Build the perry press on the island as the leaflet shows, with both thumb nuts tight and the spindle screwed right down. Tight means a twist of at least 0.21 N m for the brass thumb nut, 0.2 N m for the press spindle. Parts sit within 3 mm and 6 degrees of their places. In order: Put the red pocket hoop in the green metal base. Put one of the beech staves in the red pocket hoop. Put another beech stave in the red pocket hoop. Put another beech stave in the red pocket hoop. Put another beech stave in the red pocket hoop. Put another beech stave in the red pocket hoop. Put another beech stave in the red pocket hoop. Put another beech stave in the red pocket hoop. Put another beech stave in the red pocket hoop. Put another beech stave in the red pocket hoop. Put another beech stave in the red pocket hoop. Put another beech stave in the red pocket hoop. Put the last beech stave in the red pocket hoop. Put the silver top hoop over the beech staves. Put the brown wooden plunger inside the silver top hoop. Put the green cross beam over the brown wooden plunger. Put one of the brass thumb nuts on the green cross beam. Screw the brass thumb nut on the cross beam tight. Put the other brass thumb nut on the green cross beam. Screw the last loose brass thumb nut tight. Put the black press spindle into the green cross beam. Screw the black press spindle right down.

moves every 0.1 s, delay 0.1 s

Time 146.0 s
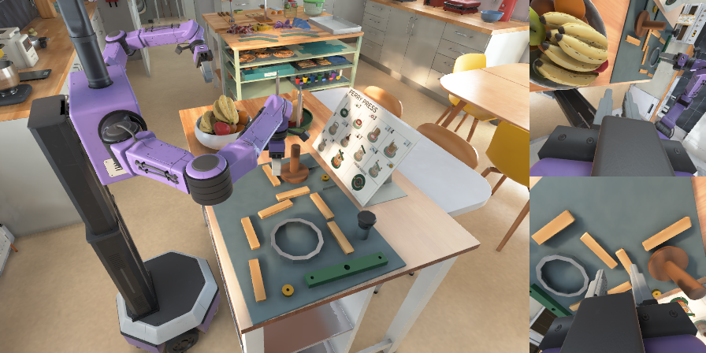C540 R505654445500600500504500600041e465601371 L438619552532571437532429437020e337592592

R509500492500524500500
R509500493500525500500
R509500493500525500500
R509500493500525500500
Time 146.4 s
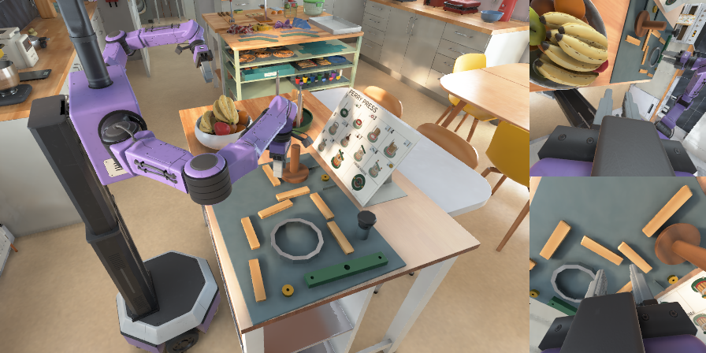C540 R508654443500600500532500595041e465600370 L438619552532571437532429437020e337592592

R509499493500524500500
R509500493500524500500
R509500493500524500500
R509500493500524500500e500501500
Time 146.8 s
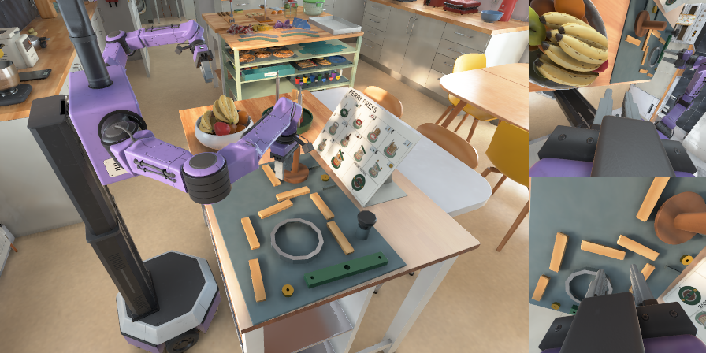C540 R511654440500600500558500582041e465599370 L438619552532571437532429437020e337592592

R509500493499525500500e500502500
R509500493500525500500
R509500493500524500500
R509500493500524500500
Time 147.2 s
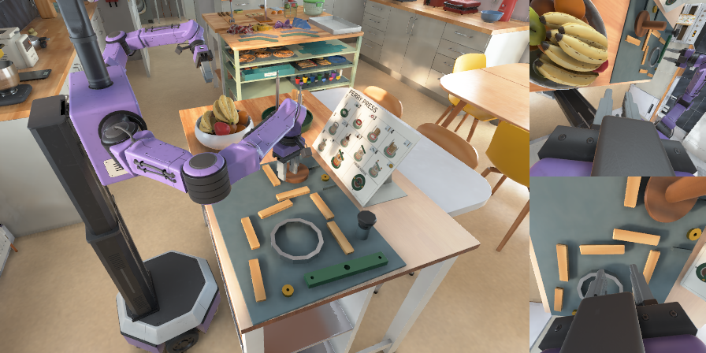C540 R514654438500600500579500562041e465600370 L438619552532571437532429437020e337593592

R509500493500524500500
R509499493500525500500
R509499493500525500500
R509500493500524500500
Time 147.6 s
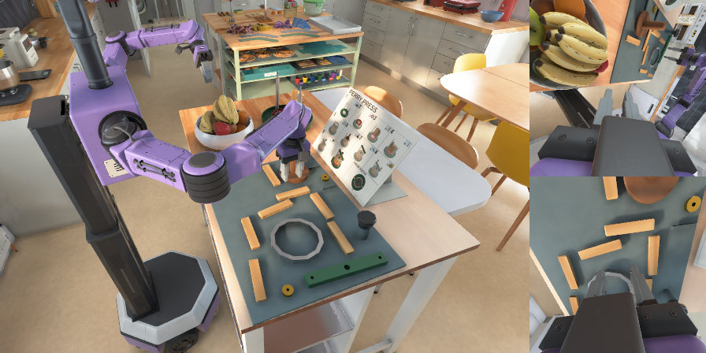C540 R517654436500600500593500537041e465599370 L438619552532571437532429437020e337593592

R509500493500524500500
R509500493499524500500
R509500493499525500500
R509500493500525500500
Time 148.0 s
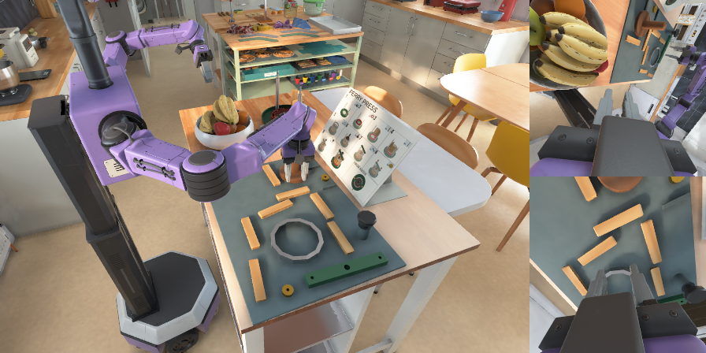C540 R520654433500600500600500509041e465598370 L438619552532571437532429437020e337593592

R509500493500524500500e500501500
R509499493500524500500e500501500
R509500493500524500500e501501501
R509500493500524500500
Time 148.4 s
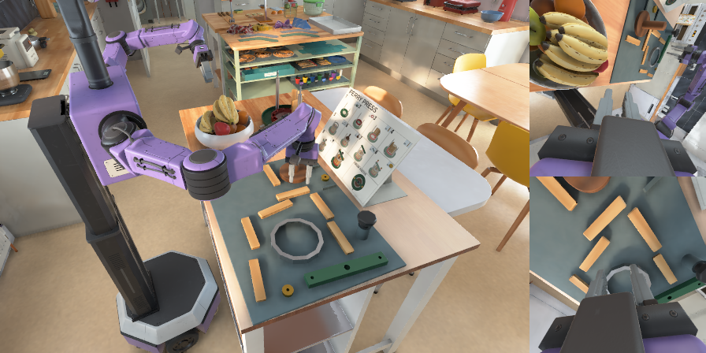C540 R523654431500600500598500481041e465598371 L438619552532571437532429437020e337593592

R509500493500524500500
R509500493500524500500
R509499493500525499500
R509500493500525500500
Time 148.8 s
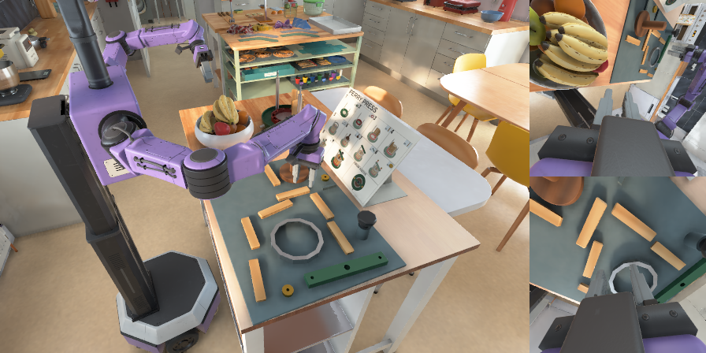C540 R527654428500600500587500451041e465597371 L438619552532571437532429437020e337592592

R509500493500525500500
R509500493500524500500
R509500493500524500500
R509500493500524500500e501500502
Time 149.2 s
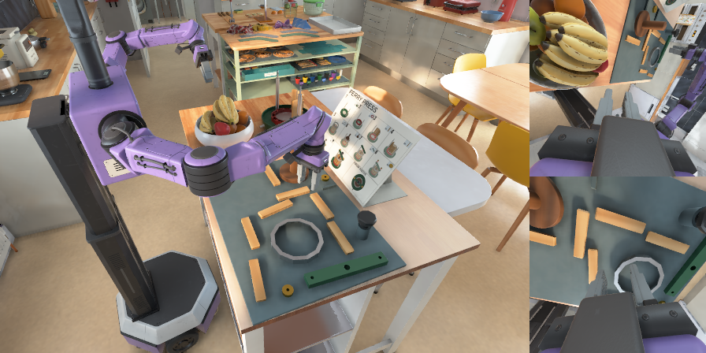C540 R529654426500600500572500430041e465596372 L438619552532571437532429437020e337592592

R508500493500525500500e502502502
R509500493500525500500
R509500493499524500500
R509500493499524500500
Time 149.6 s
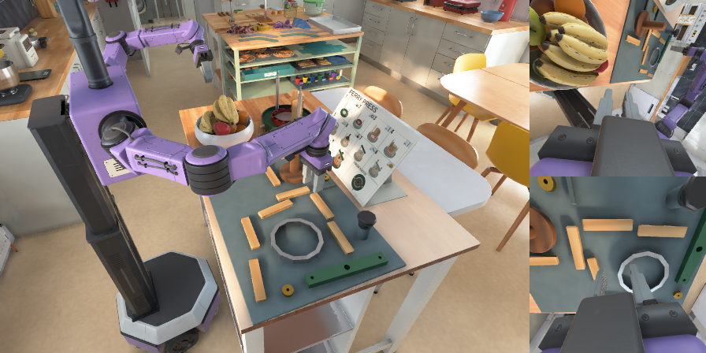C540 R532654424500600500549501413041e466596373 L438619552532571437532429437020e337592592

R509499493500524499500
R509499493500525499500
R509499493500525499500
R509500492500524500500
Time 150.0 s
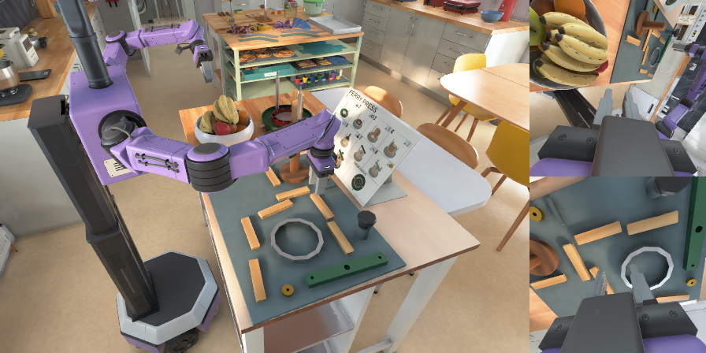C540 R535654422500600500522500402041e466595374 L438619552532571437532429437020e337592592

R509500493500524500500
R509500493500524500500
R509500493500524500500
R509500493500525500500e502501504
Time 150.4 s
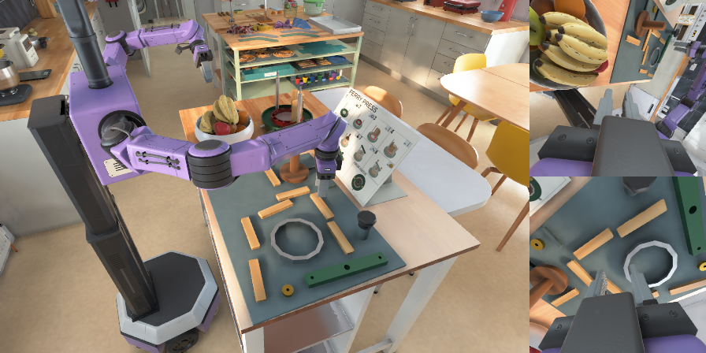C540 R538654419500600500494500400041e467594375 L438619552532571437532429437020e337592592

R509500493500525500500
R509500493500525500500
R509500493500524500500
R509500493500524500500
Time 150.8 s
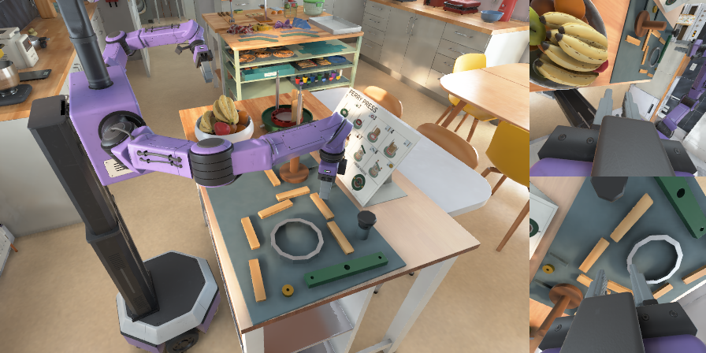C540 R542654417500600500465500406041e468594377 L438619552532571437532429437020e337593592

R508500493500523500500
R506499495500516499500
R503499498500509499500
hold
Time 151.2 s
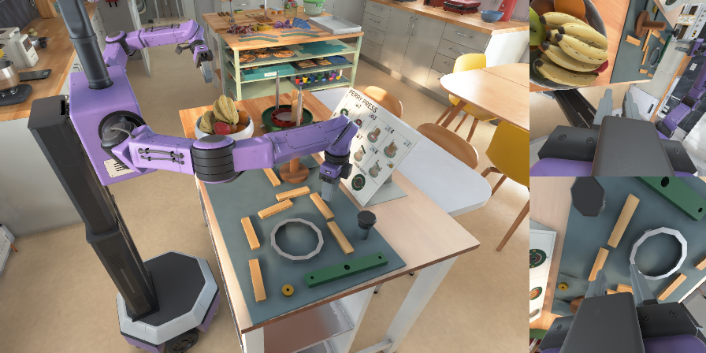C540 R544654415500600500442500419041e469593379 L438619552532571437532429437020e337593592

hold
hold
R503500498500507500500
R506500495500515500500
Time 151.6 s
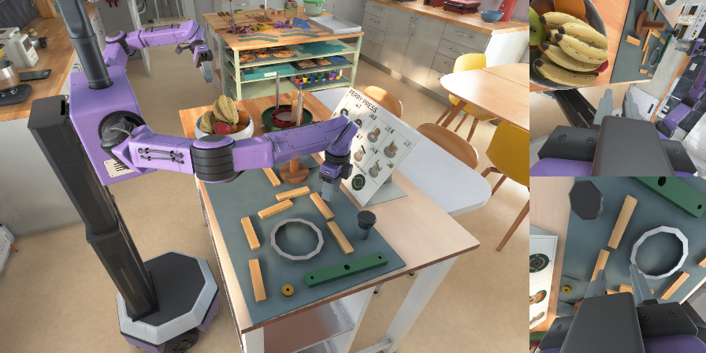C540 R545654415500600500440500420041e469593379 L438619552532571437532429437020e337593592

R508500493500522500500
R509500493500524500500e503501506
R509503493500525500500e505503507
R509509493500525500500
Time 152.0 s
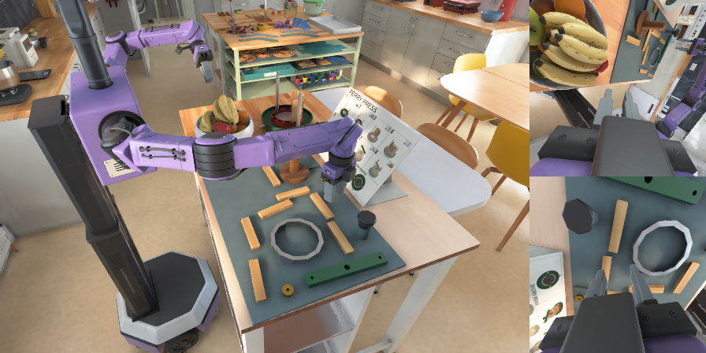C540 R547654412500600500422500437041e470592380 L438619552532571437532429437020e337593592

R508523493500524500500
R508538494500522500500
R506550495500517500500
R505554497500511500500
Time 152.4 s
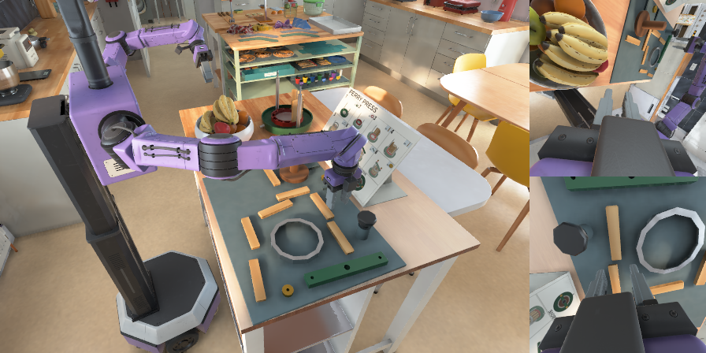C540 R550665410500600500407500463041e472596384 L438619552532571437532429437020e337593592

R502545498
R501531499500502499500
R500515499
hold
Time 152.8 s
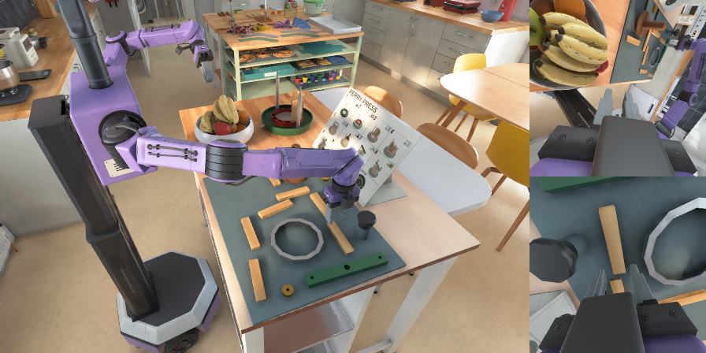C540 R551677410500600500405500467041e473600386 L438619552532571437532429437020e337593592

hold
hold
hold
R500505500
R500511500e502509501
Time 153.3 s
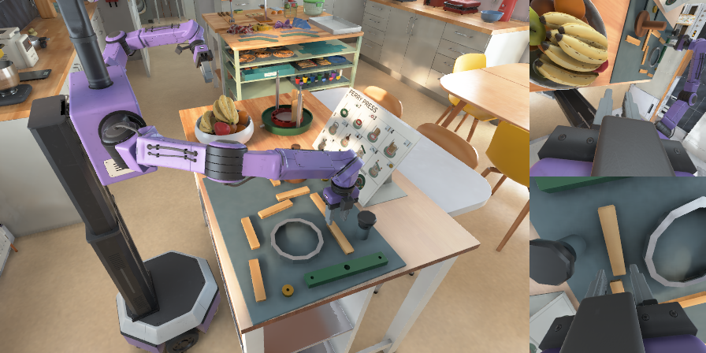C540 R551677410500600500405500467041e473600386 L438619552532571437532429437020e337593592

R500521500
R500528500
R500528500
R500522500
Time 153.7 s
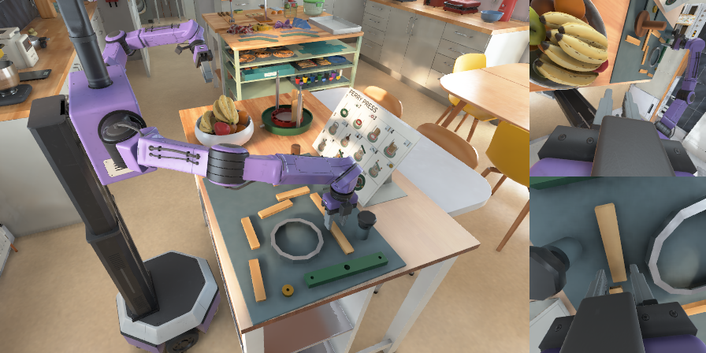C540 R551684410500600500405500467041e474604387 L438619552532571437532429437020e337592592

R500513500
hold
hold
hold
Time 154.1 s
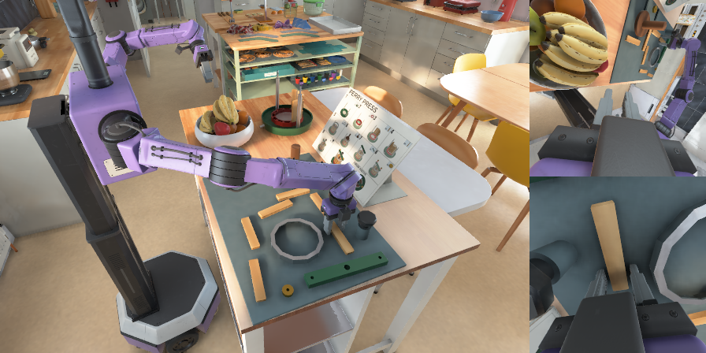C540 R551689410500600500405500467041e474606389 L438619552532571437532429437020e337592592

R500500500500500500460
hold
hold
hold
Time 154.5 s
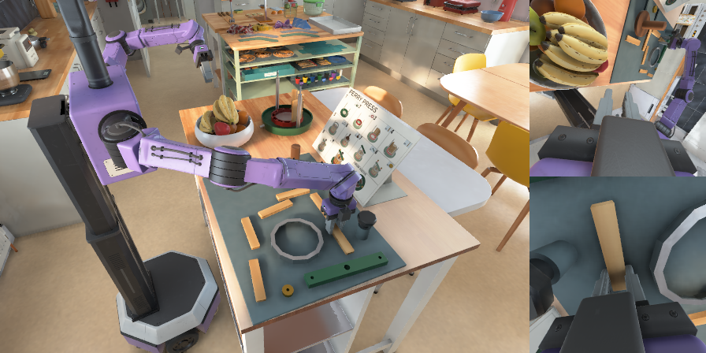C540 R551689410500600500405500467026e474606389 L438619552532571437532429437020e337592592

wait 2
R500492500 L501492492500500500514
R500483500 L501483483
R499469501500499500500 L503469469
R496458502501497499500 L503459459
R492450506501493498500e488478477 L504452450
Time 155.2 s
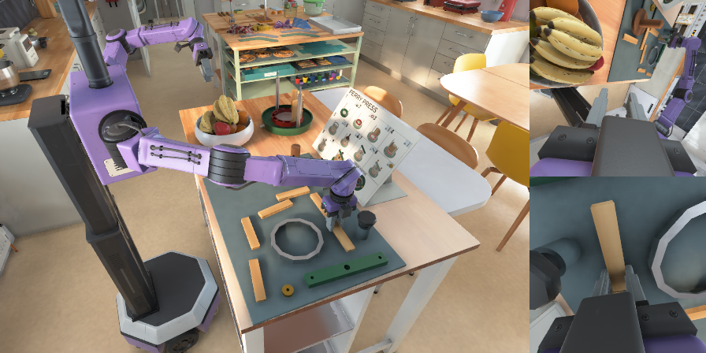C540 R551684410500600500406500467026e474604387 L438614548532571437533429437034e339590592

R488446510502489496500 L504453446
R484441515502484495500 L505461442
R481437518503481494500 L505472441
R478434521503479493500 L506487447e521479492
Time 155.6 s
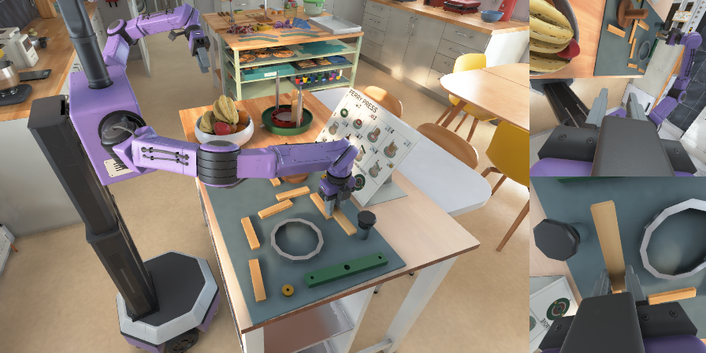C540 R548667413505600502410505457026e470596379 L440599530532571437533430437034e345580590

R477433522504478492500 L506499456e519486494
R477432522504478492500 L505505472
R477433522504478492500e486491484 L503506485
R477437523503478493500e488493488
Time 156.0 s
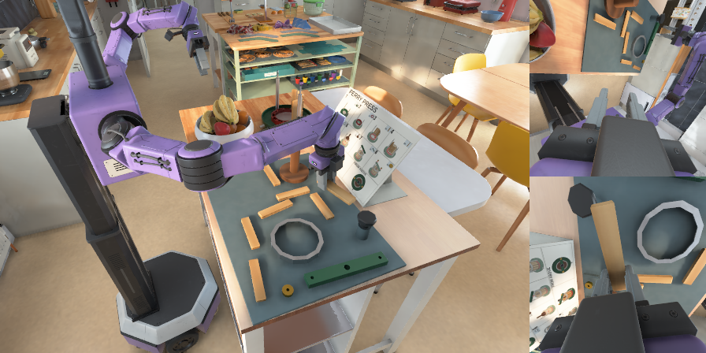C540 R541645420513599508424515437026e463591370 L442596514531571437533430437034e352574587

R476443523503477492500
R476458524503477492500
R475473523504477492500
R475488523504477492500
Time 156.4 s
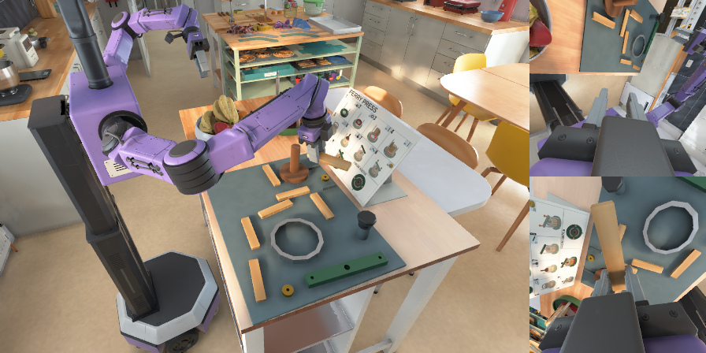C540 R533625427519597516444524421026e459589366 L442597513532571437532429437034e352574587

R476495523504477492500
R476498523504477492500
R475498524504477492500
R475498524504477491500 L500500500
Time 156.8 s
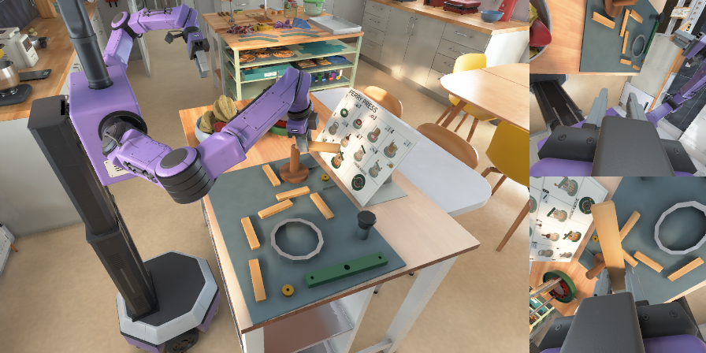C540 R525622435523594526470532410026e456591362 L442597513532571437532429437034e352574587

R474499523504477491500
R474499523504477492500
R474499523504477492500
R475499523504477492500
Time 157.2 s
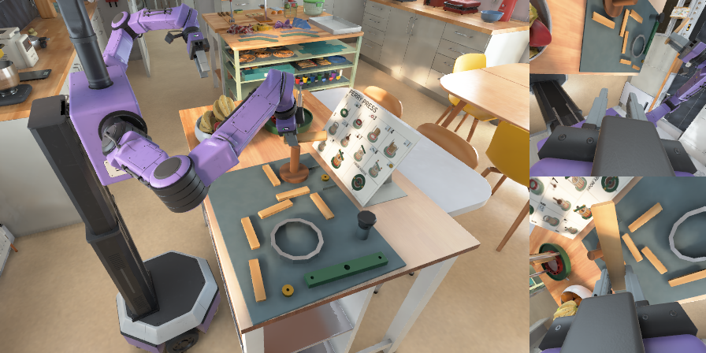C540 R516622443524590536498538407026e453594358 L442597513532571437532429437034e352574587

R474499523504478491500
R474499523504478491500
R473499523504477492500
R473499523504477492500
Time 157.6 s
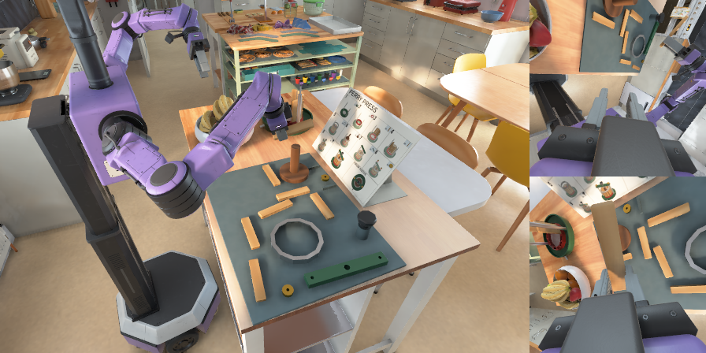C540 R508622451522586546526540412026e452596357 L442598513532571437532429437034e352574587

R473499523504477492500
R474499523504477491500
R474499523504477491500
R473499522504477491500
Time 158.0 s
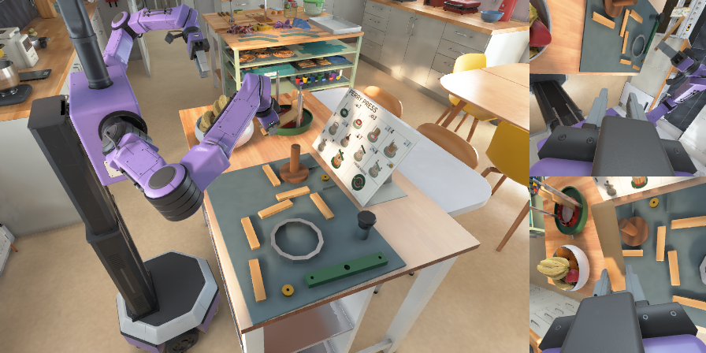C540 R499621458517582555552540425026e451597356 L442597513532571437532429437034e352574587

R473499522504478492500
R472499522504478492500
R473499522504477492500
R472499522504477492500
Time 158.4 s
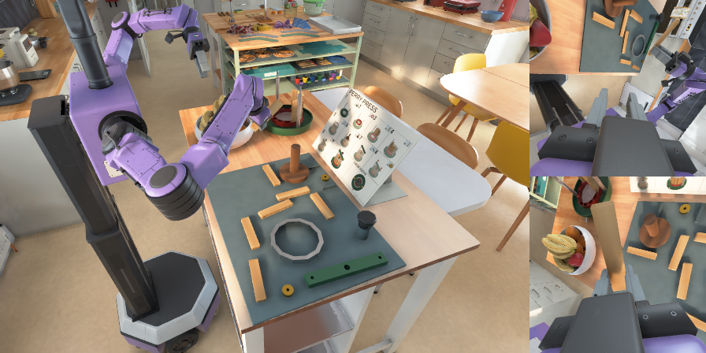C540 R490621466510578562574536443026e452596357 L442597513532571437532429437034e352574587

R473499522504477492500
R472499522504478491500e508498508
R472499522504477491500e509498508
R472499521504477491500e510498510
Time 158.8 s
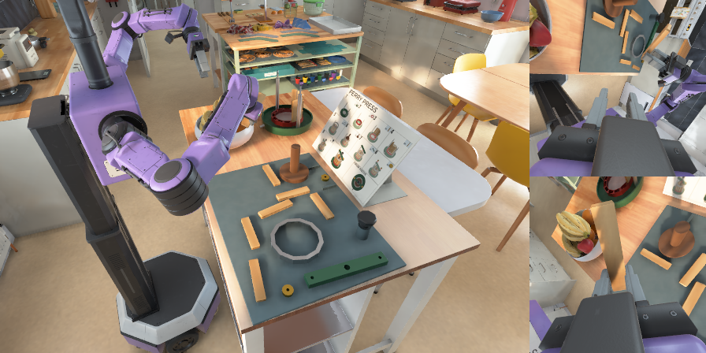C540 R480621473500575567589530466026e454595359 L442597513532571437532429437034e352574587

R472499521504477492500
R472499521504478492500
R473499521504478492500
R473500520504478491500
